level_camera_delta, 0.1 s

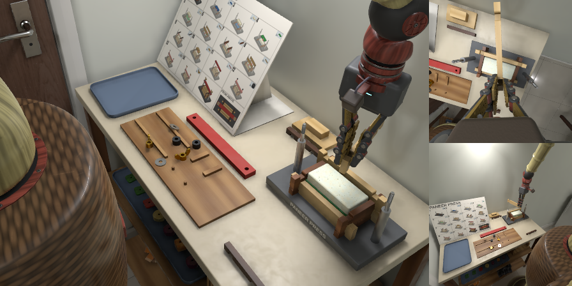R 244 553 607, -4 100 4, 79 6 -61, 11. Camera 732, 0 66 75, 100 0 0

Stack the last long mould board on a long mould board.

R503491484498462498496
